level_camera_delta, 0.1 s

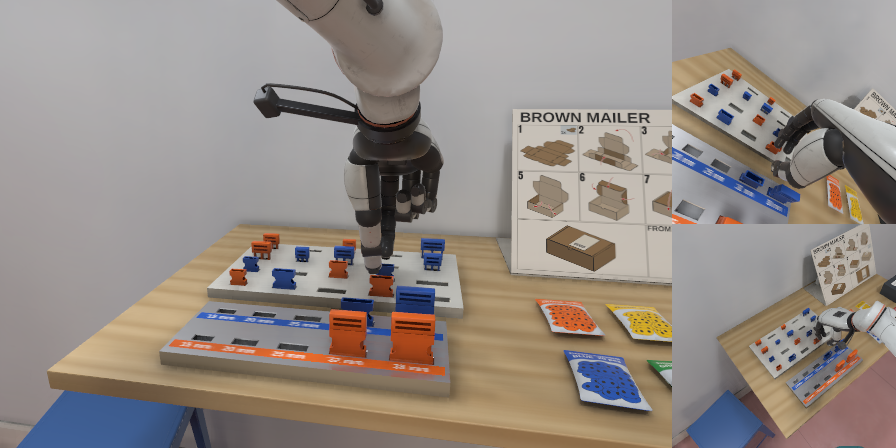R 50 214 573, 2 100 6, 20 -6 98, 23, tips 21 45 177, 34 89 178, 9 88 178, -14 58 91, -31 57 81. Base. Camera 318, 0 30 96, 100 1 0

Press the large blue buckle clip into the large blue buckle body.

R525498543t500500500i500500500m500500500r500500502l501500501
